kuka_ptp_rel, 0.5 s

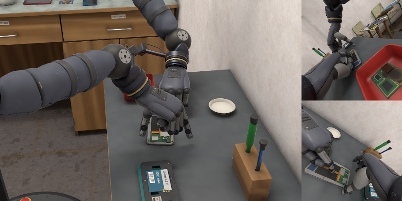R joints 23 32 -61 97 0 -64 68, 492 -136 908, 3 0 -100, 100 -5 3, 66, tips 15 -8 124, 15 102 125, 6 44 74, -10 40 67, -21 39 60. L joints 49 14 -94 44 -31 44 68, 491 -22 868, -2 -36 -93, 5 93 -36, 0, tips 32 -78 94, 29 -110 121, 5 -41 64, -10 -38 59, -22 -37 55. Torso joints 920. Base. Camera 509 -868 1489, -6 83 -56, 100 7 -1

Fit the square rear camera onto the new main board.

R: PTP_REL {A1 -0.49, A2 -0.64, A3 -0.13, A4 -1.88, A5 -0.87, A6 1.52, A7 0.35}
R: GRIP(31.8)
R: SET_thumb({thumb_x 1.0, thumb_y 17.2, thumb_z -17.7})
R: SET_index({index_x 0.5, index_y -17.7, index_z -16.2})
